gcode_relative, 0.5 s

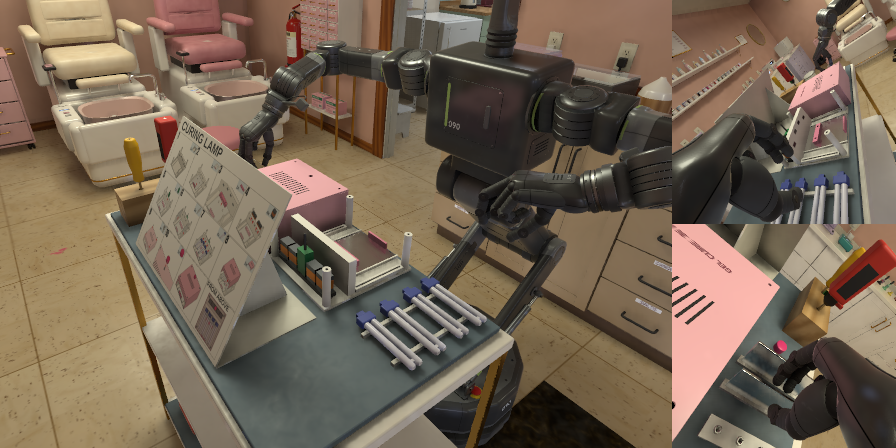R 451 -387 80, 2 0 -100, 100 -3 2, 20, tips 15 29 124, 24 64 125, 6 64 125, -10 40 66, -21 39 59. L 388 297 203, 17 -39 -91, -36 83 -42, 36, tips 15 -21 124, 24 -72 125, 6 -72 125, -10 -41 66, -21 -39 60. Base. Camera 979 609 577, -53 -66 -53, -79 62 2

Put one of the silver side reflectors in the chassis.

T1 G91 G1 X0.0 Y0.0 Z0.0 A0.0 B0.0 C0.0 S4.8
T1 M100 (thumb) 0.2 7.5 0.0
T1 M100 (index) 0.4 -8.2 -0.3
T1 M100 (middle) 0.0 -9.2 0.0
T2 G91 G1 X0.0 Y0.0 Z0.0 A0.0 B0.0 C0.0 S35.7
